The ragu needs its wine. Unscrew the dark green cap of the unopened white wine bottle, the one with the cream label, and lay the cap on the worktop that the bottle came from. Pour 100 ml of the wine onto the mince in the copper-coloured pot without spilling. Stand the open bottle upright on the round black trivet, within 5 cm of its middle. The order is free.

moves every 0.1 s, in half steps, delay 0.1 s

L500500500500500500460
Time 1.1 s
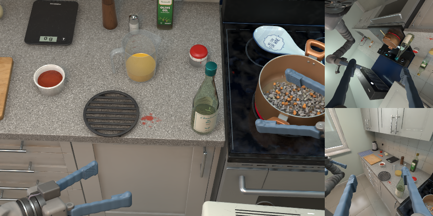C556 R563720402422531553553491584124e669759389 L481753372583528548444540573124e413815360

R499506504 L502500504500500503460
R499516509498502499500 L507502510503502507460
R498538520 L515504523507504515500
R494560533497506498500 L523508536511506523500
R492584546494506498500 L532510555515510530500
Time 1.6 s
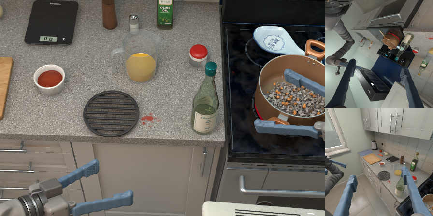C556 R563722403422532554554491584124e670760389 L482753374582530548444537574124e412813360

R489602556492508497500 L543512570518512540460
R490608559492508497500 L548514581522516545478
R491604557495508497500 L551514583522518548500
R491594550495508497500 L549514582522520548500
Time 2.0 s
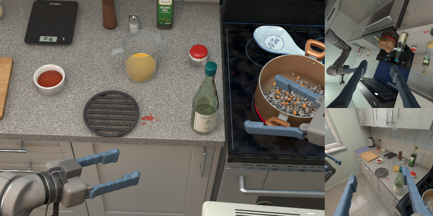C556 R561738412425535556557493582124e671770389 L489755384578543546443517580062e407804357

R492586546495508497500 L546514577519520543500e475388487
R493578541495508497500 L540514571518520537500e499410526
R494572540495506497500 L537510566516520533500e520438568
R493580544494506498500 L542510575516524539500e541446604
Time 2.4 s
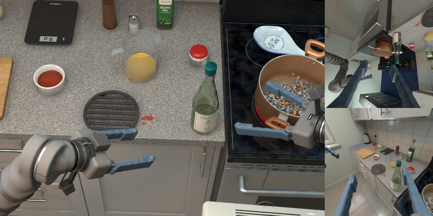C556 R560753420428538558561494579124e673779388 L497758397569558542452494587062e402785354

R492594553494508498500 L553512587516530546500
R490610562494510498500 L561516600516536553500
R489616563493510495500 L565518605516540556500
R489618563493510495500 L565518605515544555500
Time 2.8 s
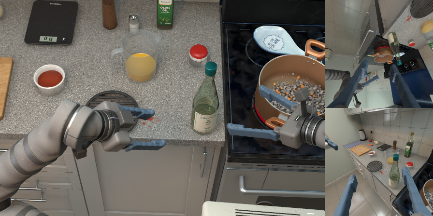C556 R558768429431541560564496577124e672788388 L505760411560571537471476593062e411775374

R489618563493510495500 L565516605512546553500
R489618566492510497500 L564516607508548550500
R489618563492510497500 L564516607506550551500
R491618565492510497500 L564516607502554548500
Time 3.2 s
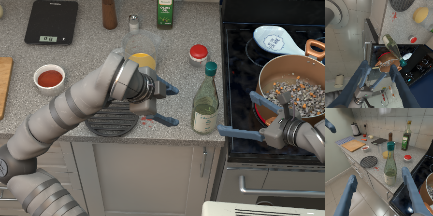C556 R556788439436545562568498573124e670799387 L516763429544585528506466594062e427761391

R489618563493510495500 L564516607501556547500
R490612562495510497500 L565516605499558543500
R490602555495508497500 L565516605495558541500
R493582544496508499500 L563514601492556539500
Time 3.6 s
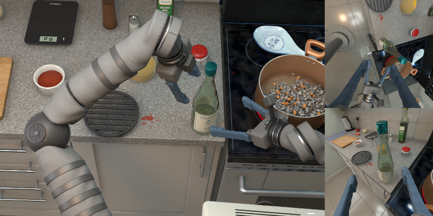C556 R555808450440549563572499569124e667810386 L527766447526595516544474586062e447746400

R495558531497506498500 L559514596490554535500
R497534518 L550510585490548527500
R499516509 L543508570491540523500
L533506553493530517500
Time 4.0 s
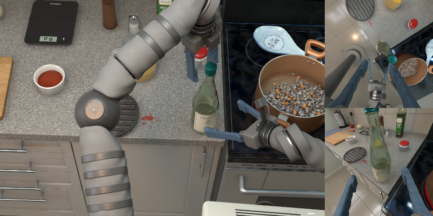C556 R554820457443551564574500567124e663815385 L537768463508600504573491568062e477734405

L525504537496522512500
L516502522
L507500510500506503500
hold
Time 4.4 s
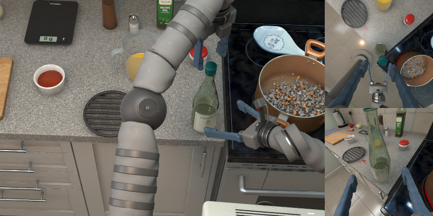C556 R554821457443552564575500567124e663816385 L541769470500600500583500556062e498733404

hold
hold
R499500502 L502500501
R495504507 L502502501
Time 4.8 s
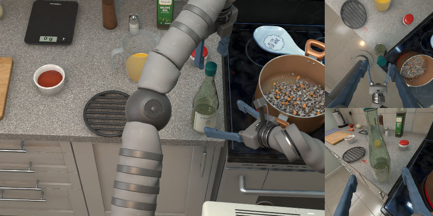C556 R554820457443552564575500567124e663816385 L541769471500600500583500556062e500733404

R490510515 L500504503
R479520526 L500510503
R469530539 L502514504
R459540554 L502520504
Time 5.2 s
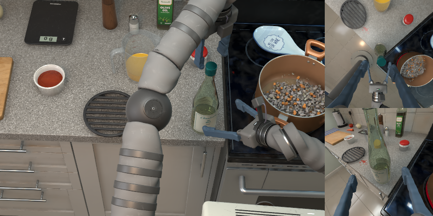C556 R552822459443552564575500566124e662816386 L542770471500600500583500556062e500734404

R453548562 L504522505
R453548562 L504524505
R458544556 L504524505
R469532544 L504522505
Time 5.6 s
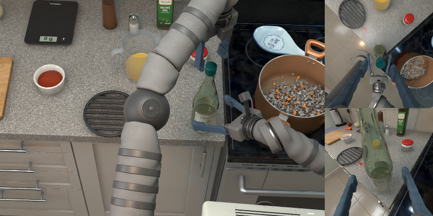C556 R545829469443552564574500567124e653820390 L542773472500600500583500556062e499735406

R478522531500500500460 L502520504
R488510516500500500460 L503516502
R495504507500500500460 L502512501
hold
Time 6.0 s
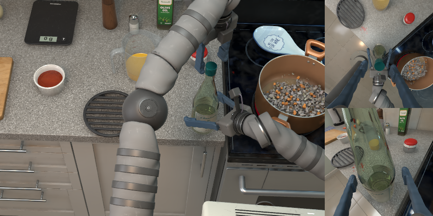C556 R540834475443552564574500567124e647822392 L543777472500600500583500556062e498737407

hold
R500500500500500500460
R500500500500500500460
R500500500500500500460
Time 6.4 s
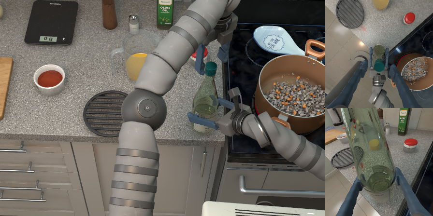C556 R540834475443552564574500567084e647822392 L543778472500600500583500556062e498737407

R500500500500500500460
hold
R500500500500500500490
R500500500500500500490
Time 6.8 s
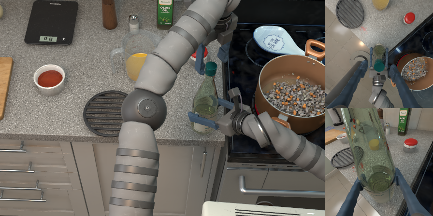C556 R540834475443552564574500567078e647822392 L543778472500600500583500556062e498737407

R500500500500500500490
hold
hold
hold
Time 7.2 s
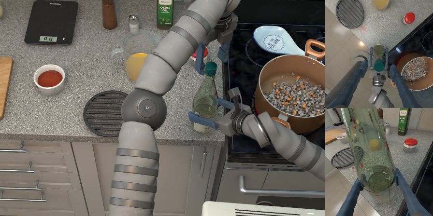C556 R540834475443552564574500567078e647822392 L543778472500600500583500556062e498737407

hold
hold
L500506500
L500514500
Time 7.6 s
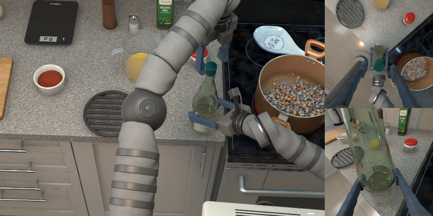C556 R540834475443552564574500567078e647822392 L543778472500600500583500556062e498737407

L500524500
L500530500
L500530500
L500524500
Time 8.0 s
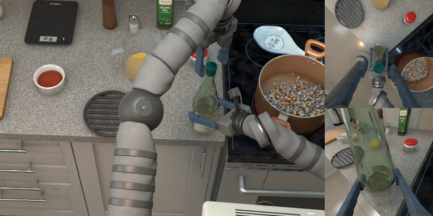C556 R540834475443552564574500567078e647822392 L543781472500600500583500556062e496739408

L500514500
hold
L500502500
L500500500500500500460
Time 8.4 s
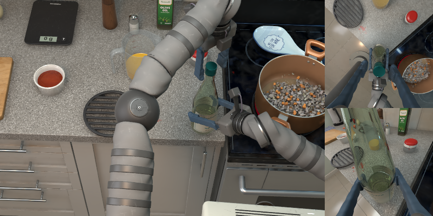C556 R540834475443552564574500567078e647822392 L543784472500600500583500556062e494740409

L500500500500500500460
L500500500500500500460
hold
L500500500500500500460
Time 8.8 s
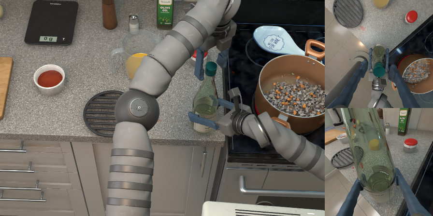C556 R540834475443552564574500567078e647822392 L543784472500600500583500556055e494740409

L500500500500500500468
hold
hold
hold
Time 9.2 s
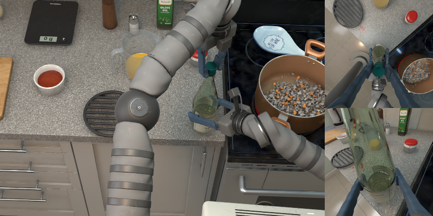C556 R540834475443552564574499567078e647822393 L543784472500600500583500556031e494740409

hold
hold
hold
hold
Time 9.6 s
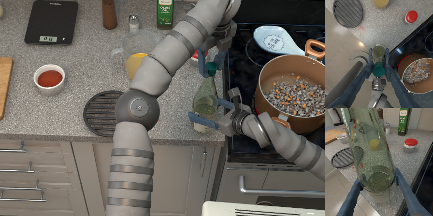C556 R540834475443552564574499567078e647822392 L543784472500600500583500556031e494740409

hold
L500500500500496500500
L500500500500480500500e497508505
L500500500500458500500
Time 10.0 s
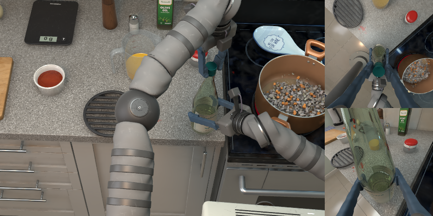C556 R540834475443552564574499567078e647822392 L543784472500600500583500556031e494740409

L500500500500420500500
L500500500501388498500
L500500500501368498500
L500500500501362498500
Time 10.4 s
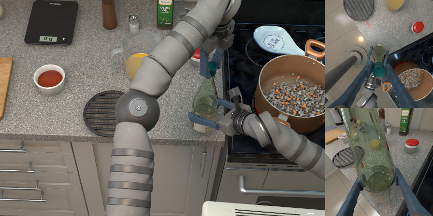C556 R540834475442552563573500568078e647822392 L543784472500600500559501581031e494742409

L500500500500362500500
L500500500502364501500e498516506
L500502500502364501500
L499502502502364501500
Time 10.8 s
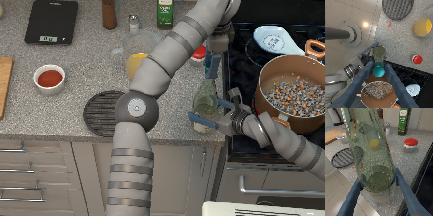C556 R540834475443552564574500567078e647822392 L543784472500600499483501599031e494743410

L499502502502364501500
L499502502502364501500
L499502502502364501500
L499502502502364501500e502502501
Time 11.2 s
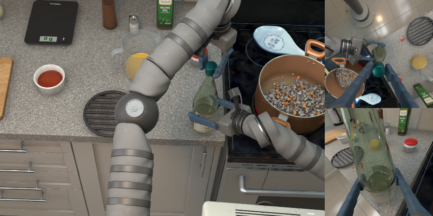C556 R540834475443552564574500567078e647822392 L543784472501600499418501557031e493746411

L499502502500364503500e503500500
L499502502500364503500e503500500
L498504503500364503500e503500500
L499504502500364503500e503500500
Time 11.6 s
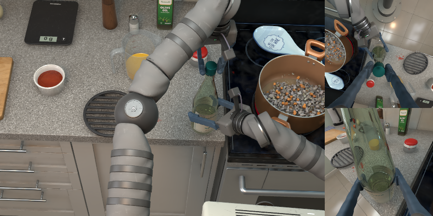C556 R540834475443552564574500567078e647822393 L543784472501600500402501482031e493746411

L497504500499364502500e501498498
L497504500499364502500
L497504500499364502500
R500500500500500503500 L497504500499364502500e504502501
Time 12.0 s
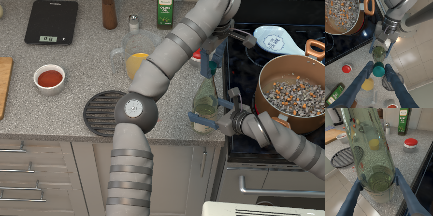C556 R540834475443552564574499567078e647822393 L543783472501600500444501417031e493746411

L499504502499364502500e504496498
L497506500499364502500
L497506500499364502500e501498498
L497506500499362502500e500502500
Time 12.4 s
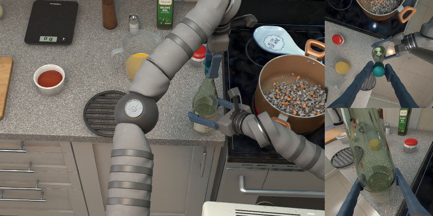C556 R540834475443552564574499567078e647822393 L543783472500600500519500402031e493746411

L497506500500362500500
L497506500500368500500
L500506500500388500500
L500506500498416499500
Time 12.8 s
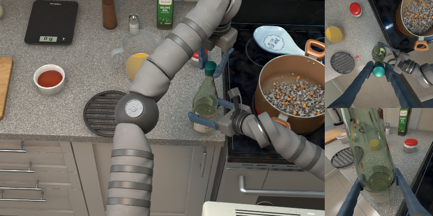C556 R540834475443552564574499567078e647822393 L543783472500600501583500445031e493746411

L500500500498450499500
L499494502
L497488500
L498482499
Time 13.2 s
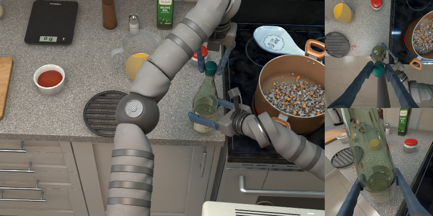C556 R540834475443552564574499567078e647822392 L543783472500600500598500480031e494747411

L498486499
hold
L500496500
L500498500
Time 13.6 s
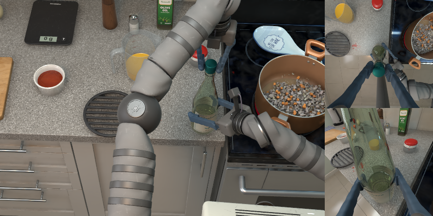C556 R540834475443552564574499567078e647822393 L543781472500600500598499480031e495746410

hold
hold
L500492500
R500500500 L497484500
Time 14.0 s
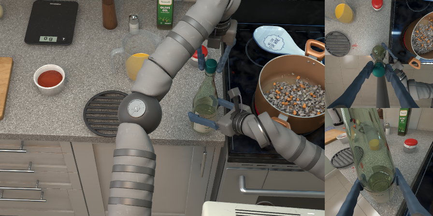C556 R540834475443552564574499567078e647822392 L543781472500600500598500480031e495745410

L492470501
L478464504
L455462507
L432468513
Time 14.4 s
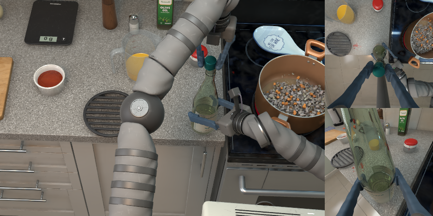C556 R540834475443552564574500567078e647823392 L542777473500600500598500480031e497743409

L406482518
L392498521
L396524521
L412550523
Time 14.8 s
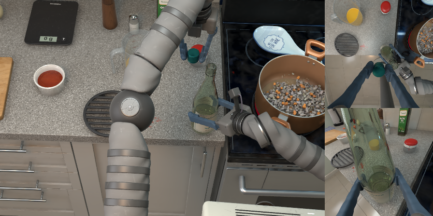C556 R540834475443552564574500567078e647822392 L528773475501600500598499480031e489740408

L437580526499500502500
L456602527
L470618528
L477626528
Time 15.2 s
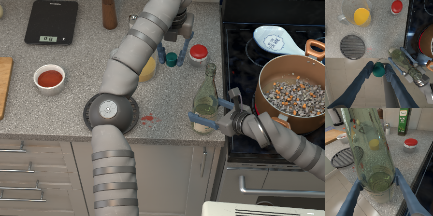C556 R540834475443552564574500567078e647822392 L515784480500600499598500480031e478747411

L480628528
L483630527
L484630526
L486630522
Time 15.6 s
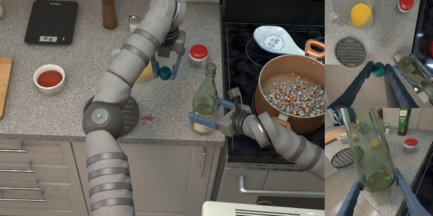C556 R540834475443552564574500567078e647822392 L512805484500600499598500480031e473761414

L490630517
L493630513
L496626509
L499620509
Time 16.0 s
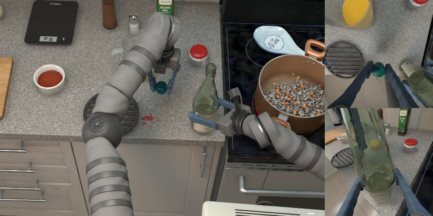C556 R540834475443552564574500567078e647822392 L510828488500600499598500480031e472774415

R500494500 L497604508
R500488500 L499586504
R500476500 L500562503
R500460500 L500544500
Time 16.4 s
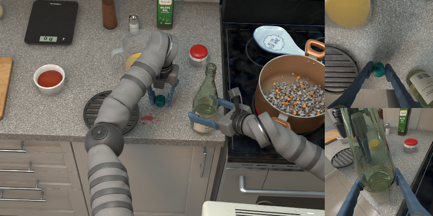C556 R540834475443552564574500567078e647822392 L509846489500600499598500480031e472785415

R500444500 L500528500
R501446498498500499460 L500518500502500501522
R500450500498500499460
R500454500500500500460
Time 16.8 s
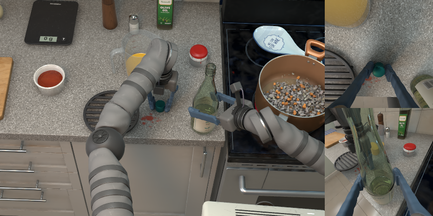C556 R540826475443551564574500567079e647819395 L509852489500600500598500480031e473788414

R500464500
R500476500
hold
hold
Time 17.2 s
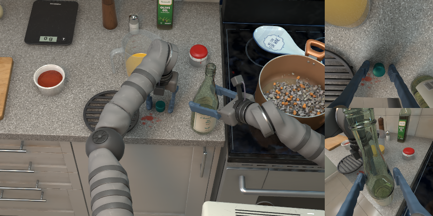C556 R540819475443551564574500567079e647815397 L509853489499600500598501480053e472789414

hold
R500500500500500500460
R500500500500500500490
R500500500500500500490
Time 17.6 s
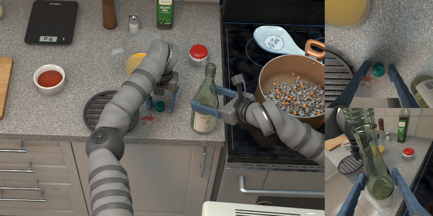C556 R540819475443551564574500567071e647814397 L509853489500600500598500480053e472789414

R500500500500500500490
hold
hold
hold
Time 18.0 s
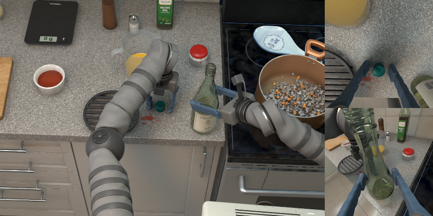C556 R540819475443551564574500567071e647814397 L509853489500600500598500480053e472789414

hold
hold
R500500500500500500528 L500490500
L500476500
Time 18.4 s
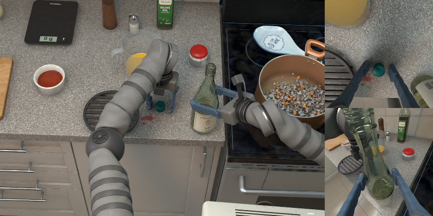C556 R540819475443551564574500567071e647814397 L509853489500600500598500480053e472789414

L497450500
L494428498501500498500
R500504500 L483412490506500499500
R500512500 L468408480511500498500
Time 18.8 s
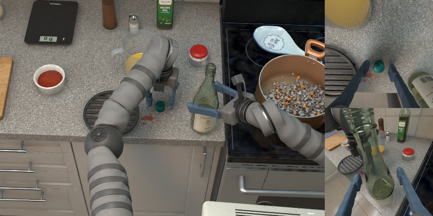C556 R540819475443551564574500567099e647814397 L509846489500600500598500480053e471785414

R500524500 L447416467520500500500
R500536500 L431428456526500499500
R500548500 L416440445530500499500e357512435
R500556500 L410444440531500498500e364534425
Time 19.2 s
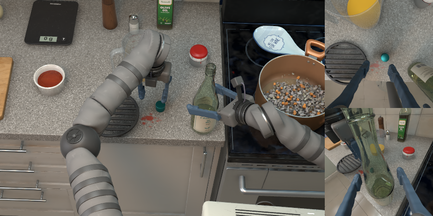C556 R540822475443551564574500567099e647816396 L502832485500599511598502480053e455780410

R500556500 L404446439533500499500e376548419
R501550498 L404446439533500499500e388552412
R501536498 L404446439534500500500e397546407
R500526500500500500460 L404446439534500500500e405540402
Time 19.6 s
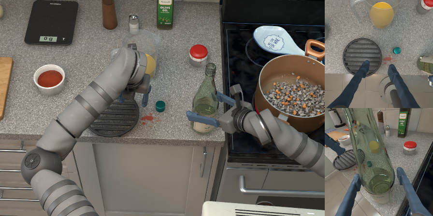C556 R540831475443551564574500567099e647821393 L486822475501595530598505481053e432787397

R500514500500500500460 L404446439534498500500e412536396
R500508500500500500460 L403446440534498500500e419532390
R500502500500500500460 L404446439534500500500e427530386
R500500500500502500460 L405446440533500502500e433528381
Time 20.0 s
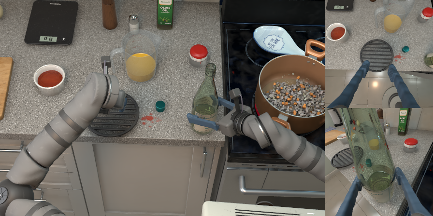C556 R540834475442551564574500567078e647823392 L470813464501587549598508483053e417793379

R500500500500500500490 L409448442532500501500e443524380
R500500500500500500490 L416450445530500499500e452522382
R500500500500500500490 L421454449527500500500e461522386
L426454452527500500500e476536399
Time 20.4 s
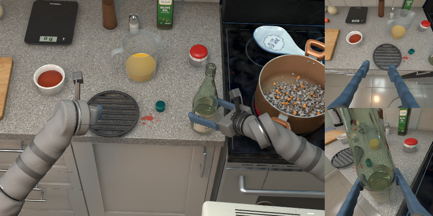C556 R540834475443551564574500567077e647823392 L455804454502576565598511485053e406798359

L438462460522500501500e491544423
L451472469517498500500e500542446
L470484481510498500500
L484492491
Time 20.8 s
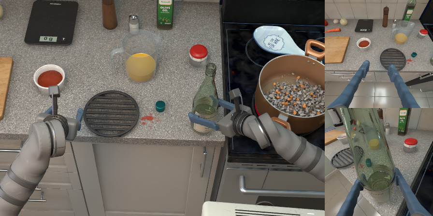C556 R540834475443551564575500567077e647823392 L444797447502566575598513486053e403805344

hold
hold
hold
hold
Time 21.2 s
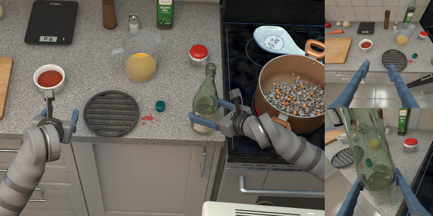C556 R540834475443551564575500567077e647823392 L442796446502564577598513487053e403806342

R499496502
R499488502
R499476502
R500460500
